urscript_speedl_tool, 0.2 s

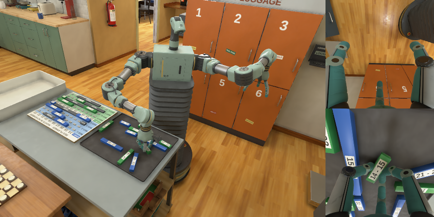R -54 882 867, 0 100 0, -84 0 -54, 16, tips 0 -23 147, 6 11 141, -6 11 141. L 681 648 1230, 0 100 0, -100 0 -1, 142, tips 0 82 147, 71 -41 147, -71 -41 147. Base. Camera 904, 3 56 83, 100 -6 0

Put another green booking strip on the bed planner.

speedl(in_tool([0.004, 0.000, -0.025, 0.00, 0.00, 0.00]), a=5) # right
rq_move(253) # right
set_thumb([0.000, 0.000, 0.000]) # right
set_index([0.030, -0.005, 0.020]) # right
set_middle([-0.029, -0.009, 0.019]) # right
speedl(in_tool([0.000, 0.000, 0.000, 0.00, 0.00, 0.00]), a=5) # left
rq_move(0) # left
set_thumb([0.000, 0.000, 0.000]) # left
set_index([0.000, 0.000, 0.000]) # left
set_middle([0.000, 0.000, 0.000]) # left
set_base([0.000, 0.000, 0.00])
